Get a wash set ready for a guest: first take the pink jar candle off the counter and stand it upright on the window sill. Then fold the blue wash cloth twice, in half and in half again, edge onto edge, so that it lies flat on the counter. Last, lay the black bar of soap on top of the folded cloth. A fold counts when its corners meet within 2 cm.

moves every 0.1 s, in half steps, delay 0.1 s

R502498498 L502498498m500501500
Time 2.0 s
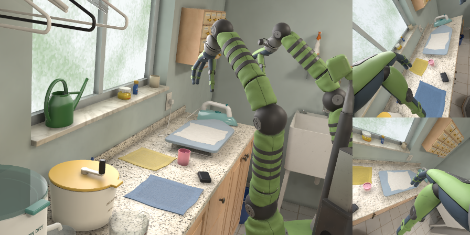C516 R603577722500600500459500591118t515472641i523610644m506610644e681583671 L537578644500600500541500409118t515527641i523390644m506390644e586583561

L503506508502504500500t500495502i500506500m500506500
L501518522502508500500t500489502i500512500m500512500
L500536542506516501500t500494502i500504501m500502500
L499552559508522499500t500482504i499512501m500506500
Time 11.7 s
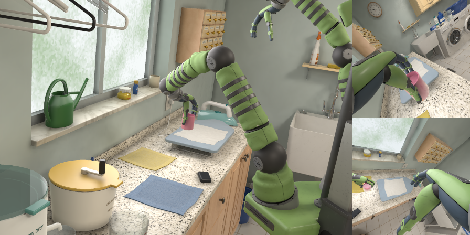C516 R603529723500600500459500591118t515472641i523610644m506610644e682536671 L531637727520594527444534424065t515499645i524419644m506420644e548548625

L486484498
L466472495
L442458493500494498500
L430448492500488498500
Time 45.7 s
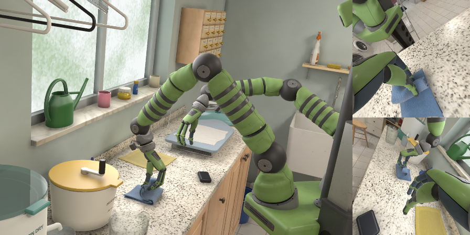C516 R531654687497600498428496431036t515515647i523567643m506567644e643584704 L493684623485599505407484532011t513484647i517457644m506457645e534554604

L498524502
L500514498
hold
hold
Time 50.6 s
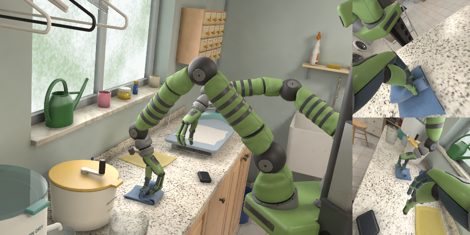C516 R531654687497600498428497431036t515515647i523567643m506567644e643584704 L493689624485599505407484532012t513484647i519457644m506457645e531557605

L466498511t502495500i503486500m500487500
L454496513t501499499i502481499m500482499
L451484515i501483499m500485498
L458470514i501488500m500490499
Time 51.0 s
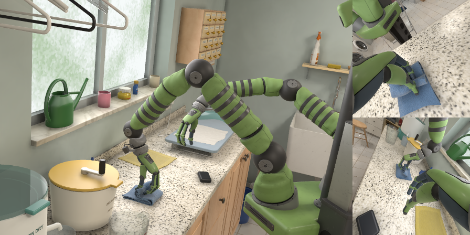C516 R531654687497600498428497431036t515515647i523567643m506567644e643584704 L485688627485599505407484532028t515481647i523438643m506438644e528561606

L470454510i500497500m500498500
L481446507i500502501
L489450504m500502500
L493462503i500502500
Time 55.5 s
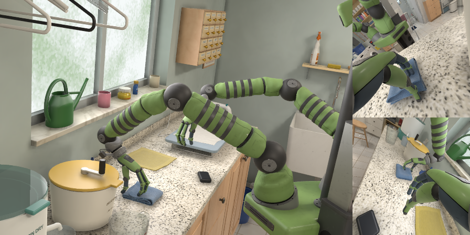C516 R531654687497600498428496431036t515515647i523567643m506567644e643584704 L476692626512599496406512531059t515496646i523423644m506422644e512583605

L502504500
L502496498
Lm499501500
Li500500501
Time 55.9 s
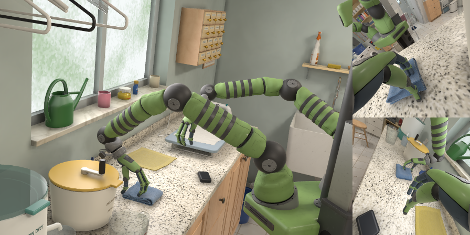C516 R531654687497600498428497431036t515515647i523567643m506567644e643584704 L476692626512599496406512531059t515496646i523422644m506422644e512583605

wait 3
L502500500t500496501i500505500m500505500
L498500502500500500500t500490501i500511500m500511500
L495500503t500497500i500503499m500502499
L493498503500500498500t500487501i499509497m500504498
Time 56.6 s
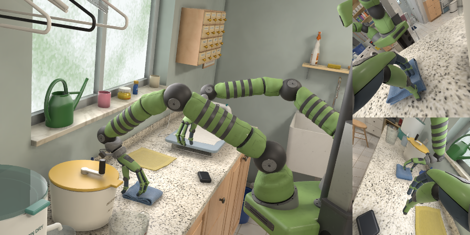C516 R531654687497600498428496431036t515515647i523567643m506567644e643584704 L476692626512599496406513531046t515490646i523429644m506429644e512584605

L494498501t500477502i499514496m500508498
L496498501t501475501i499516496m500510498
L496498501500500500500t501480499i499513497m500509498
L495498503498500498500t501489499i499509499m500508499
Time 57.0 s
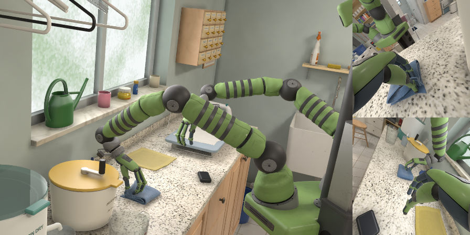C516 R531654687497600498428497431036t515515647i523567643m506567644e643584704 L475692627513599496406514531021t515472648i522439641m506434642e512585606

L495500503t500496499i500507500m500506500
L496500501t500499500i500506500m500505501
Lt500499499i500504500
Lt500500499i500503500
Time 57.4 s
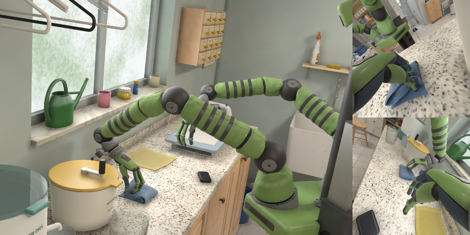C516 R531654687497600498428496431036t515515647i523567643m506567644e643584704 L474692627515599495406515531016t515472647i523442642m506439643e511587607

Lt500500499i500502500
Lt500499500m500503500
Li500502500
Lt500500501
Li500501500
Lt500499500
hold
Lt500499500i500500501
L502498498503500507500t500504500i501495501m500497500
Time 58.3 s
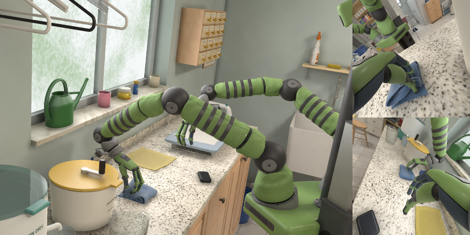C516 R531654687497600498428496431036t515515647i523567643m506567644e643584704 L473691627515599495406515531020t515477647i523443643m506440644e511587607

L502496498504500513500t500513499i501486501m500489500
L500494498506500515500t500518499i500481501m500484500
L500496500504500515500t500515499i500483500m500485500
L498496500504500513500i500488499m500489499
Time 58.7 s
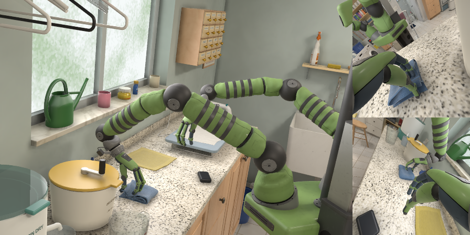C516 R531654687497600498428497431036t515515647i523567643m506567644e643584704 L473691628508600497405508532049t515491646i523428644m506427644e512584605

L498496500502500510500t500503500i500492500m500493500
L498496500503500508500i500495500
L498496500503500507500
L498496502503500507500i500499500m500500501
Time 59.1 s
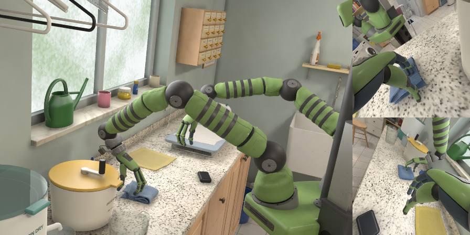C516 R531654687497600498428497431036t515515647i523567643m506567644e643584704 L471691628502600499405502532063t515496646i523419643m506419643e514580604

L498496502503500507500m500501500
L498498502501500506500i500502500m500503500
L498498502501500506500
L496498501501500506500i500503501m500504500
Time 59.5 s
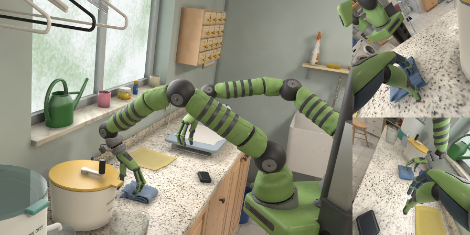C516 R531654687497600498428497431036t515515647i523567643m506567644e643584704 L471690628498600501405498532062t515496646i523419643m506419644e515579604

Lm500504500
L498496500501500506500i500502501
Lm500503500
L500496500501500504500i500501500
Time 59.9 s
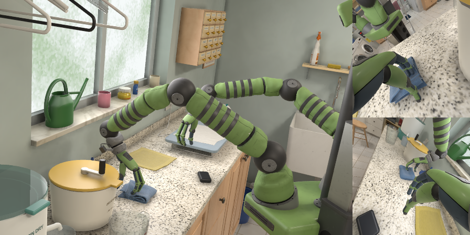C516 R531654687497600498428497431036t515515647i523567643m506567644e643584704 L469690629495600501405495532059t515496646i523423644m506422644e515577603

hold
hold
hold
L502490498i501500499
L502480498
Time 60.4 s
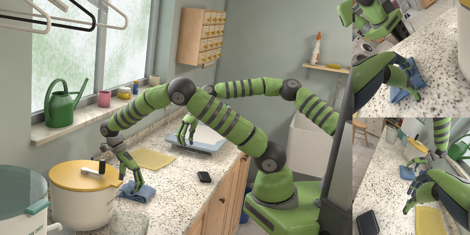C516 R531654687497600498428497431036t515515647i523567643m506567644e643584704 L469690629494600502405494532058t515496646i523423644m506423644e516577603

L502468498
L504464499i500499500
L504468499m500499500
L504478499
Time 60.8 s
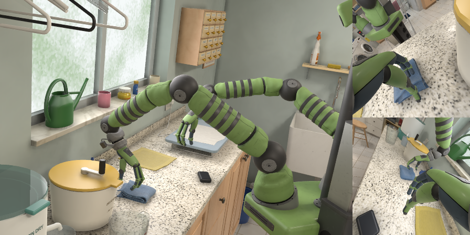C516 R531654687497600498428497431036t515515647i523567643m506567644e643584704 L469684629494600502405494532058t515496646i524423643m506424644e518574602

L502488500
L502492500
hold
hold
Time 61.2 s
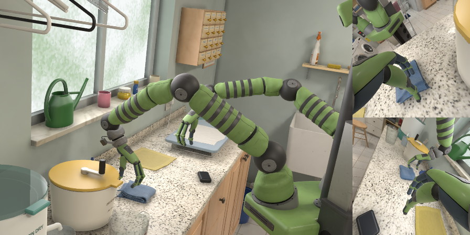C516 R531654687497600498428497431036t515515647i523567643m506567644e643584704 L469683629494600502405494532059t515496646i524423643m506423644e518573602

hold
L498510500499500492500
L494522499496500483500
L492536499493500477500
L492538499493500479500
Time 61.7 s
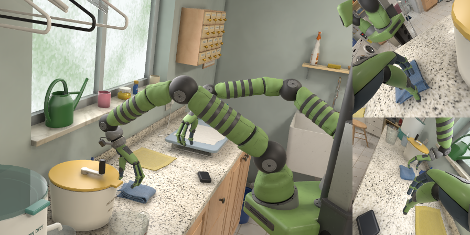C516 R531654687497600498428496431036t515515647i523567643m506567644e643584704 L469685629499600501405499532059t515496646i524423643m506423644e516577603

L498532500
L500522500
L502510498500500500500
hold
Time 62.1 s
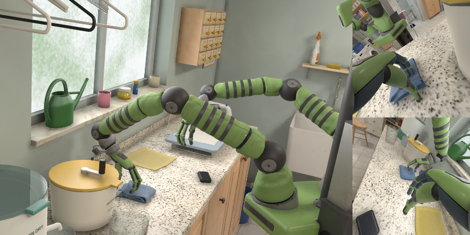C516 R531654687497600498428497431036t515515647i523567643m506567644e643584704 L468691629508600498406509532059t515496646i524423643m506423644e511587606

Li499500501m500499500
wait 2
Li500499500
Lt500497500i500505500m500504501
L506498499
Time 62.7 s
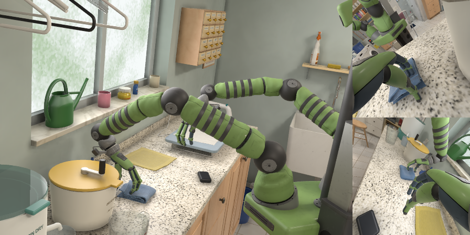C516 R531654687497600498428497431036t515515647i523567643m506567644e643584704 L468691629509600498406509532059t515496646i523423644m506423643e511588606

L508498499t500497500i500505500m500505500
L508498497t500496500i500506500m500506500
L508500497t500496500i500506500m500505500
L508500497t500495500i500506500m500505500
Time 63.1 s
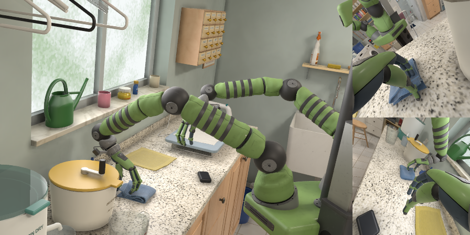C516 R531654687497600498428496431036t515515647i523567643m506567644e643584704 L469691628509600497406509532049t515493646i523429644m506428644e511587606

L508498497t500495501i500506500m500505500
L508498497t500495500i500506500m500505500
L508498497t500495500i500506500m500505500
L508500497t500496500i500506500m500505500
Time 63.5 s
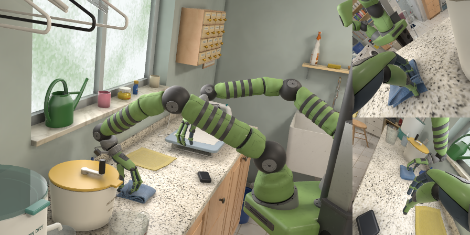C516 R531654687497600498428497431036t515515647i523567643m506567644e643584704 L470691628509600497406509532035t515486646i523436644m506435644e511586606

L508500497t500495500i500506499m500505500
L508500497t500495500i500507499m500505500
L508498497t500495500i500506499m500505500
L508498497t500495500i500501500m500505500
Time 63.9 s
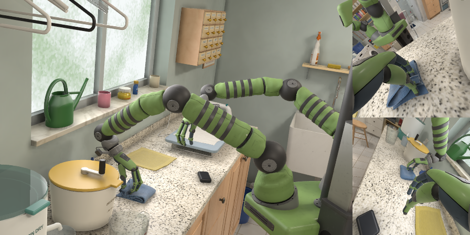C516 R531654687497600498428496431036t515515647i523567643m506567644e643584704 L472691628509600498406509532026t515481647i524441644m506440644e512585605

L508498497t499500500m500506500
L507500497m500506499
L507500497t500499500i499502499m500502499
Lt501488501i499507498m500503498
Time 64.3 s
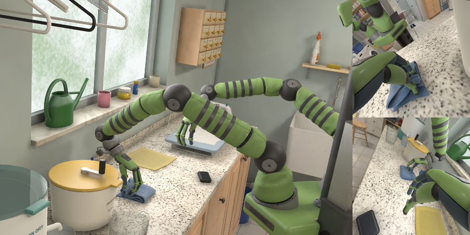C516 R531654687497600498428497431036t515515647i523567643m506567644e643584704 L472691627509600498406509532024t515482647i523442644m506444645e512584605

Lt501478500i498512496m500506497
Lt502472499i498515494m500508497
hold
Lt502476498i497516494m499508497
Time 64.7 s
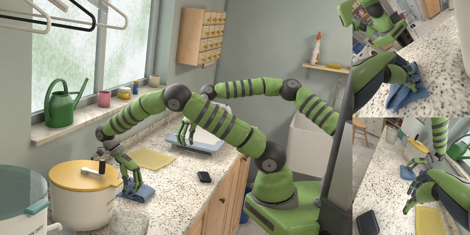C516 R531654687497600498428496431036t515515647i523567643m506567644e643584704 L473691627509600498406509532015t514475647i523444644m507445643e512584605

hold
Lt502477498m499509497
Lt503476498i497517493
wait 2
L504488499501500506500
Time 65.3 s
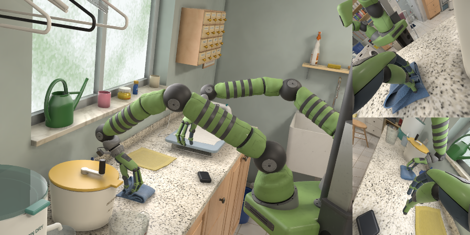C516 R531654687497600498428497431036t515515647i523567643m506567644e643584704 L473691627509600497406509532014t513474647i523444644m506446643e512584605

L506478499502500510500
L510466498504500513500
L513464496504500513500
L511468496502500510500
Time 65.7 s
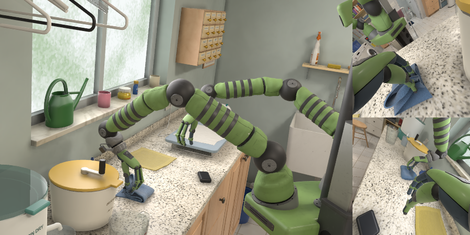C516 R531654687497600498428497431036t515515647i523567643m506567644e643584704 L473687627503600499405503532014t513474647i523444644m505447644e515579603

L508474497
L506484499
L504490499
hold
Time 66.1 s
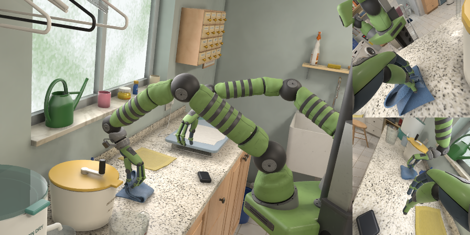C516 R531654687497600498428497431036t515515647i523567643m506567644e643584704 L474684627500600500405500532014t513474647i523444644m505447643e518573602

L504496499502498502500
hold
hold
hold
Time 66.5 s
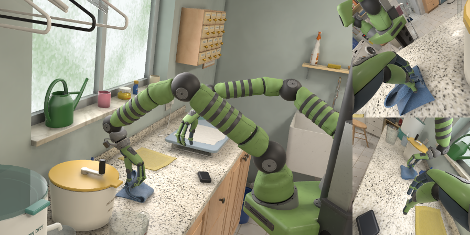C516 R531654687497600498428497431036t515515647i523567643m506567644e643584704 L474683627499600500405499531014t513474647i523444644m505447643e518572601

L500498500
L498496500500500502500t503486500i499509496m500502498
L498496500t502503501i500495499m501490500
L498496500501500504500t502514499i500486500m501483500
L498498502t501516498i500485500m500485500
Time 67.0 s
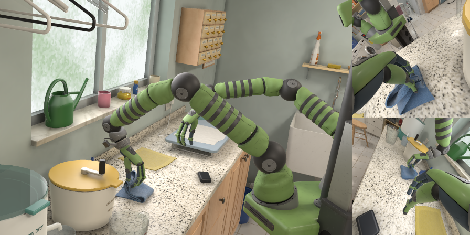C516 R531654687497600498428496431036t515515647i523567643m506567644e643584704 L474683627498600500405498531021t515476648i523441643m506440643e518572601

L496496501t500513498m500491500
L496496501t500505500i500497500m500497500
L496496501t500502500
L498498502500500502500m500501500
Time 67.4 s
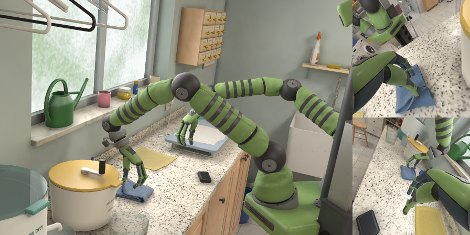C516 R531654687497600498428497431036t515515647i523567643m506567644e643584704 L473683627497600501405497531047t515489646i523428643m506428644e518573601

L496498501
hold
L498496500502500502500
L500496500
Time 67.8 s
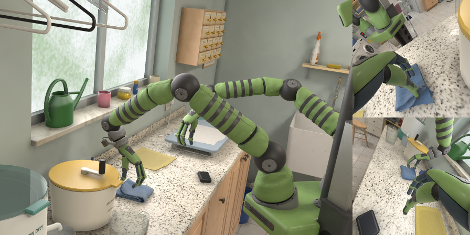C516 R531654687497600498428497431036t515515647i523567643m506567644e643584704 L471683628496600501405496531047t515490646i523428643m506429644e518573602

L502496500501500504500
hold
hold
hold
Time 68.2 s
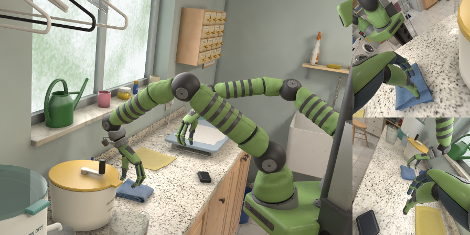C516 R531654687497600498428497431036t515515647i523567643m506567644e643584704 L471683628494600501405494531047t515490646i523428643m506429644e519572601

L496508499t500498500i500502500m500502500
L492518503500502498500t500495501m500501500
L488528502t500498500m500501500
L490530502t500495501i500503500m500502500
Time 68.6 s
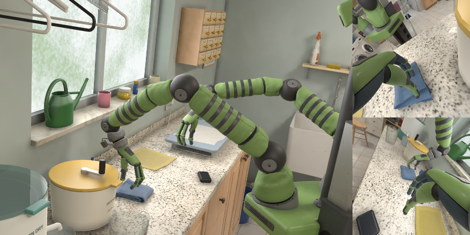C516 R531654687497600498428496431036t515515647i523567643m506567644e643584704 L470685628495600502405495532042t515487647i523430643m506430643e518574602

L496528499t500501499i500501500m500501500
L500520500500500500500
L502510498i500499500m500499500
hold
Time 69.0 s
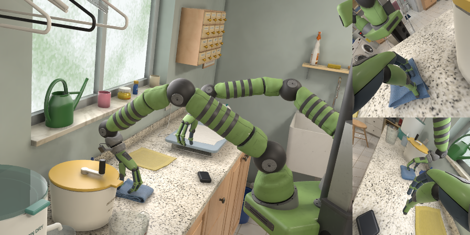C516 R531654687497600498428496431036t515515647i523567643m506567644e643584704 L469690628496600501405496532040t515486646i523432643m506431643e515578603

Lt500502500
Li501499501
Lm500499501
Lt500497500i500501500m500502500
L504498499t500495500i500505500m500504500
L506498499t500495500m500505500
L508498497t500495500i500505500m500504500
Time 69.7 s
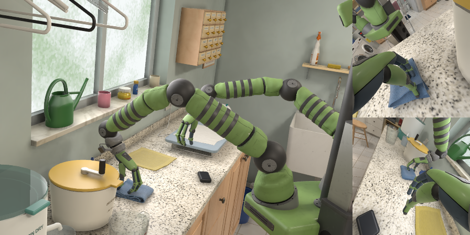C516 R531654687497600498428497431036t515515647i523567643m506567644e643584704 L469690628496600501405496532035t515484647i523434644m506434643e515579603

L508500497t500495500i500505500m500505500
L508498497t500495500i500505500m500505500
L508498497t500495500i500505500m500504500
L508498497t500495500i500505500m500505500
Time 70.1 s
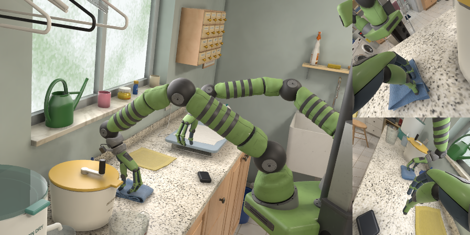C516 R531654687497600498428497431036t515515647i523567643m506567644e643584704 L470690628496600501405496532025t515479647i523439644m506439643e515578603

L510500498t500495500i500505500m500505500
L510500498t500495500i500505500m500505500
L510498498t499495500i500506500m500505500
L508498497i500505500m500505500
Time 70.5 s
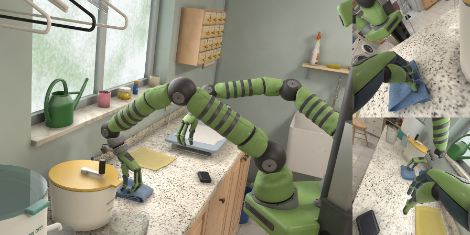C516 R531654687497600498428497431036t515515647i523567643m506567644e643584704 L471690628496600501405496532013t515473647i523446644m506445644e516577602

L509498495t500496500i500506500m500505500
L509500495t500496500i500506500m500505500
Li500506500m500506500
Lt500501500i499507500m500506500
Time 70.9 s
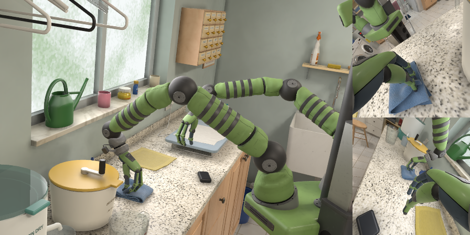C516 R531654687497600498428497431036t515515647i523567643m506567644e643584704 L472690627496600502405496532006t515472647i524452644m506450644e516576602

Li499506499m500506499
L502498498m500507499
Lt501495500i499504498m500502499
Lt501488500i498507496m499503497
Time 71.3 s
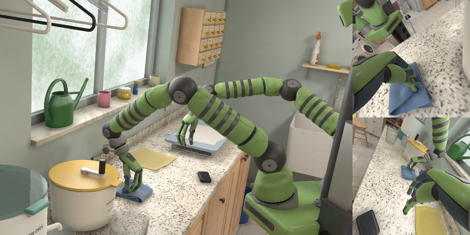C516 R531654687497600498428496431036t515515647i523567643m506567644e643584704 L473690627496600501405496532004t515475646i524457645m507455645e516576602

Lt501481499i497510494m499505496
Lt501480499i496511494
Li496510495
hold
L502490500
L500482500
L498472502
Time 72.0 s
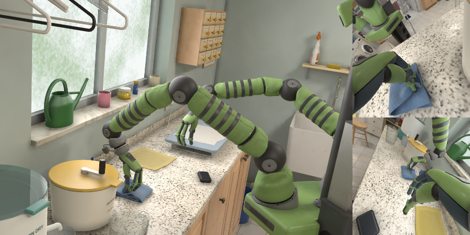C516 R531654687497600498428497431036t515515647i523567643m506567644e643584704 L473690627496600501405496532002t513473646i523458644m506455643e516576602

L496470501
L492472503
L488476502
L485482504
